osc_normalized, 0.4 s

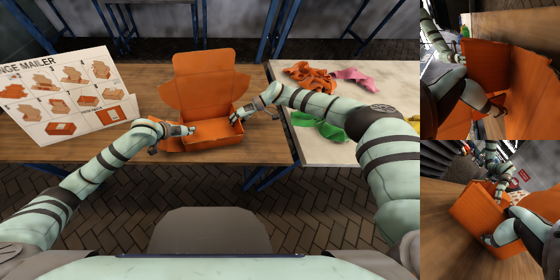R 533 -116 829, -6 29 -96, -20 93 29, 10, tips 13 28 104, 18 51 104, 3 51 104. L 498 114 833, 66 3 -75, -5 100 0, 64, tips 13 -1 105, 18 -78 105, 3 -77 105. Base. Head 0 50. Camera 142 0 1336, 52 0 -86, 0 -100 0

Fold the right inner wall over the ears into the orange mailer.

[-0.024, -0.009, -0.053, -0.227, -0.050, -0.036, 1.00, 0.004, -0.007, 0.002, 0.000, 0.000, 0.000, 0.006, -0.006, -0.005, 0.015, 0.054, 0.399, -0.106, 0.204, 0.188, -0.59, 0.000, 0.000, 0.000, 0.000, 0.000, 0.000, 0.000, 0.000, 0.000, 0.000, 0.000, 0.000, 0.000, 0.000]
